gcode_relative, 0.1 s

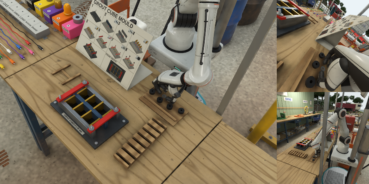R 360 164 5, 0 -2 -100, -7 -100 2, 16, tips 24 40 155, 25 93 156, 9 62 105, -14 57 94, -30 55 84. Base. Camera 1090 584 1011, -50 -40 -77, -69 72 7

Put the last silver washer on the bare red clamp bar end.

G91 G1 X0.0 Y0.0 Z0.0 A0.0 B0.0 C0.0 S14.8
M100 (thumb) -0.1 2.5 -0.1
M100 (index) 0.1 -2.1 -0.4
